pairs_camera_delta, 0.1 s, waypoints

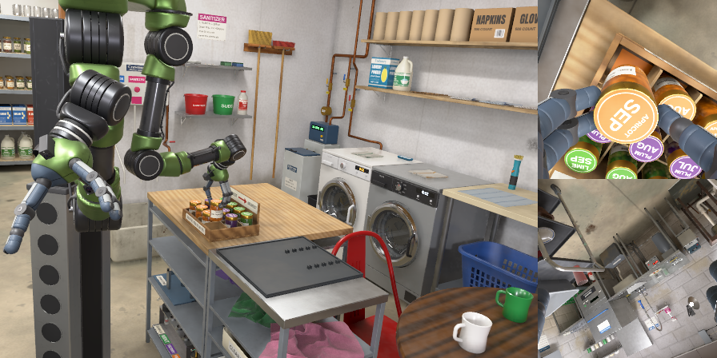R -284 63 644, 26 77 -59, 93 -35 -5, 126, tips 0 -75 146, 12 74 147, -12 74 147. L -200 89 1804, -6 97 24, -82 -19 54, 41, tips 0 29 145, 12 -29 146, -12 -28 146. Base. Camera 1549, 8 -96 -25

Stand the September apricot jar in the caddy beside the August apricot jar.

R: position x=+0 y=+0 z=+0 rotation rx=+0.8 ry=+0.0 rz=+0.3 | L: position x=+0 y=+5 z=+1 grip=-15 thumb thumb_x=+0 thumb_y=-14 thumb_z=-4 index index_x=+0 index_y=+12 index_z=-3 middle middle_x=+0 middle_y=+11 middle_z=-3 | base forward=+0 left=+0 turn_left=+0.0
